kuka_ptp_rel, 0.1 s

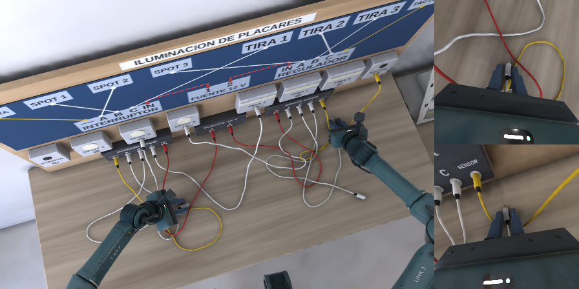R joints 92 59 -120 77 -120 23 49, 636 -444 18, 71 -5 -70, -7 -100 1, 18. L joints 88 46 -109 91 -60 44 -55, 507 124 21, 8 -60 -80, -99 -12 0, 20. Torso joints 348. Base. Camera 334 63 1269, 26 -8 -96, -27 -96 0

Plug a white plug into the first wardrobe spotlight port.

L: PTP_REL {A1 -0.19, A2 -0.07, A3 -0.01, A4 -0.10, A5 -0.04, A6 -0.13, A7 -0.10}
